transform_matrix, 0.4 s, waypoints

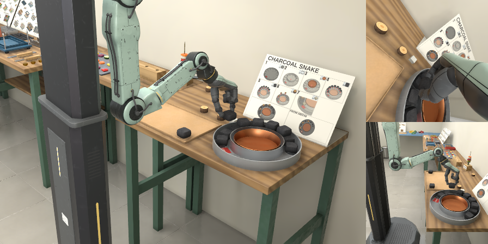R 536 -36 107, 2 -34 -94, 100 5 0, 26, tips 20 26 148, 19 87 150, 8 54 76, -13 52 68. Base. Camera -647 -1196 836, 57 70 -43, 78 -63 3
matrix: -0.049 0.999 0.016 0.536 0.940 0.052 -0.338 -0.036 -0.338 -0.002 -0.941 0.107; gripper: 0.026; thumb: 0.020 0.026 0.148; index: 0.019 0.087 0.150; middle: 0.008 0.054 0.076; ring: -0.013 0.052 0.068
base: 0.000 0.000 0.000

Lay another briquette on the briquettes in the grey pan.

matrix: -0.050 0.998 0.024 0.544 0.937 0.055 -0.344 -0.046 -0.345 0.005 -0.939 0.097; gripper: 0.011; thumb: 0.021 0.041 0.145; index: 0.021 0.071 0.147; ring: -0.013 0.051 0.067
